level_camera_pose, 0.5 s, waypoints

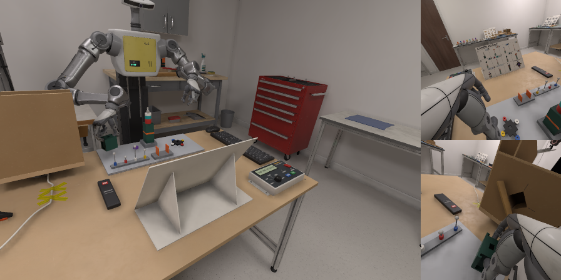R -458 463 914, 18 97 -13, -59 0 -81, 24, tips 15 21 122, 17 77 123, 7 47 73, -11 44 64. L -111 312 1154, -33 91 -24, -60 0 80, 22, tips 15 -24 122, 17 -78 123, 7 -47 80, -11 -44 71. Base. Camera 557, 4 42 91, 100 -10 0
R386616478518597487441500419024t500500500i500500500m500500500r500500500 L472578539467591476440500580022t500500500i500500500m500500500r500500500 B500500500

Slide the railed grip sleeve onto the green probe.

R392606482521598494474500404010t501514497i502486496m500501496r500502496 L472578538467591476440500580022
